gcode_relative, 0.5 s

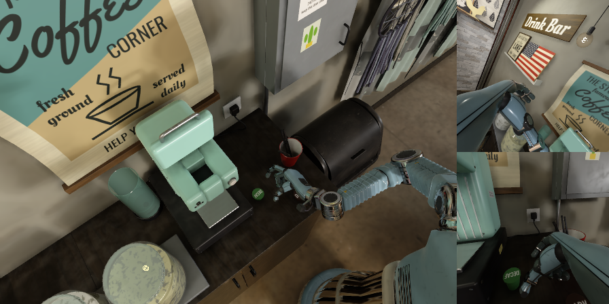R 454 -328 72, 60 27 -75, 41 -91 0, 45, tips 16 42 127, 16 136 127, 7 69 81, -9 63 72, -20 61 63. L 437 189 742, 23 -90 -37, -96 -28 7, 108, tips 16 -23 126, 25 -155 127, 7 -155 127, -11 -156 122, -28 -156 103. Camera 446 111 1190, 15 -44 -88, -98 -16 -9

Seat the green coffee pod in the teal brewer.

T1 G91 G1 X18.7 Y8.2 Z-14.2 A0.0 B0.0 C0.0 S35.6
T1 M100 (thumb) 0.1 4.7 0.0
T1 M100 (index) 0.0 -5.4 -0.7
T2 G91 G1 X0.0 Y-0.1 Z0.0
